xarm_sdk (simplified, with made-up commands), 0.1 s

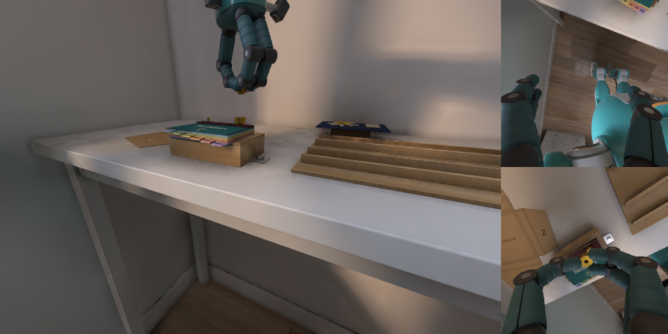R 494 105 96, 0 -1 -100, -70 -71 1, 8, tips 0 -13 128, 12 13 130, -12 12 130. L 261 252 204, 0 0 -100, 0 -100 0, 126, tips 0 75 145, 12 -74 147, -12 -74 147. Base. Camera 185 20 92, 91 20 -35, 22 -98 0
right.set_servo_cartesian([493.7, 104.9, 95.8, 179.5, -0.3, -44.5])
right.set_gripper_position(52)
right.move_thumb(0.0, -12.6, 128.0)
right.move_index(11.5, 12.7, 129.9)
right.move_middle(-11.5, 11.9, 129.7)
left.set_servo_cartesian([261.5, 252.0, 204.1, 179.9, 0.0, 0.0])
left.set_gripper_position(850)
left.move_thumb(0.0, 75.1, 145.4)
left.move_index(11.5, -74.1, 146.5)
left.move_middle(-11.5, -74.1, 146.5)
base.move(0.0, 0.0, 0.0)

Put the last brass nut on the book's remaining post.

right.set_servo_cartesian([491.4, 152.5, 89.8, 179.9, -0.6, -38.0])
right.set_gripper_position(0)
right.move_thumb(0.0, -5.5, 123.9)
right.move_index(11.5, 4.8, 125.0)
right.move_middle(-11.5, 5.0, 125.7)
left.set_servo_cartesian([261.4, 251.7, 203.9, 179.9, 0.0, 0.0])
base.move(0.0, -0.1, 0.0)
